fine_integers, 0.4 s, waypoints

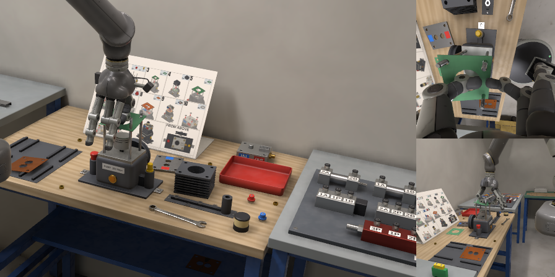R 506 -109 968, 7 1 -100, -98 -19 -7, 6, tips 0 -19 153, 30 108 170, 0 10 154, -30 102 173. Base. Camera -696 -1052 1596, 81 44 -39, 51 -86 9
50555,-10859,96776,-23873,19653,-743,573,0,-1927,15330,3034,10757,17038,0,976,15359,-3034,10195,17289,0,0,0

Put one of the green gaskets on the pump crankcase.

50186,-10858,93675,-23942,19716,-547,367,0,-1767,15622,3034,10749,17044,0,904,15745,-3034,10054,17384,-46,0,-8
